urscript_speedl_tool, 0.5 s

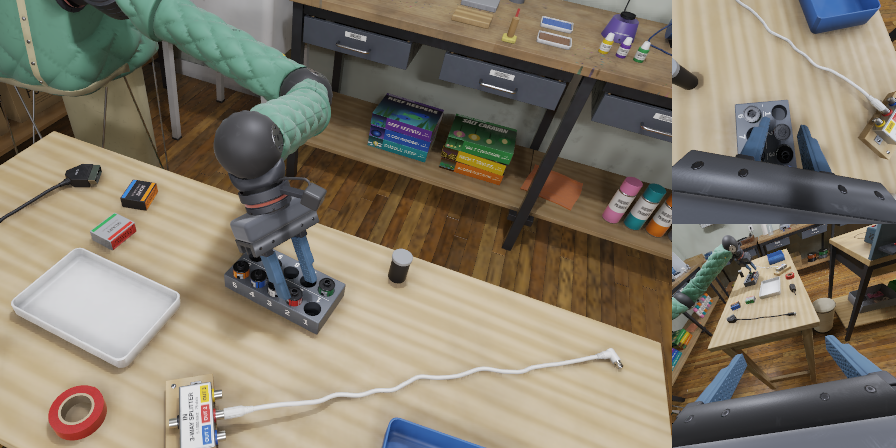R -907 417 605, 83 47 -29, -35 5 -93, 110. L -1 563 461, 36 86 -37, -73 0 -69, 40. Camera 634, 7 69 72, 99 -10 0

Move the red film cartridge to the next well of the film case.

speedl(in_tool([0.001, 0.000, 0.001, 0.00, 0.00, 0.00]), a=5) # right
rq_move(0) # right
speedl(in_tool([-0.016, -0.001, 0.025, 0.01, 0.00, -0.01]), a=5) # left
rq_move(163) # left
